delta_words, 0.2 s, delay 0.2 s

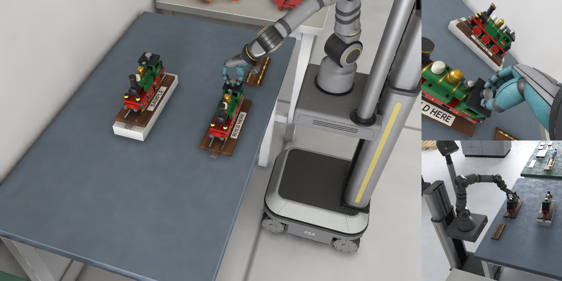R 65 909 1099, 0 100 0, -90 0 44, 18, tips 10 23 104, 21 53 105, 6 54 106. Base. Camera 1061, -1 74 68, 100 1 0

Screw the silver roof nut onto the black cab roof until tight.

R left 1 up 1 near 1 ccw 25 open 7t501497499i500502500m500503499 B500500500
